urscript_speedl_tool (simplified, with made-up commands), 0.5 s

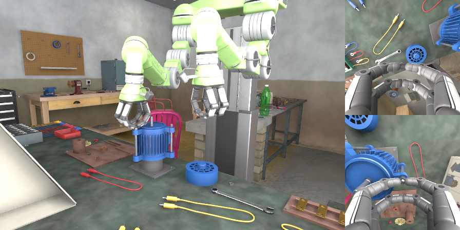R -135 183 748, -7 100 6, -68 0 -74, 6, tips 19 -10 131, 18 12 132, -18 5 128, -18 -5 129. L 107 126 637, 8 100 4, -41 0 91, 8, tips 19 12 131, 18 -12 131, -18 -6 130, -18 6 130. Base. Camera 356, 0 18 98, 100 -1 0

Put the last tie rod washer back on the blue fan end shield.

right: speedl(in_tool([0.003, -0.012, 0.000, 0.06, 0.01, 0.68]), a=5)
right: rq_move(255)
right: set_thumb([0.000, 0.000, 0.000])
right: set_index([0.000, 0.000, 0.000])
right: set_middle([0.000, 0.000, 0.000])
right: set_ring([0.000, 0.000, 0.000])
left: speedl(in_tool([0.000, 0.000, 0.000, 0.00, 0.00, 0.00]), a=5)
left: rq_move(255)
left: set_thumb([0.000, 0.000, 0.000])
left: set_index([0.000, 0.000, 0.000])
left: set_middle([0.000, 0.000, 0.000])
left: set_ring([0.000, 0.000, 0.000])
set_base([0.000, 0.000, 0.000])
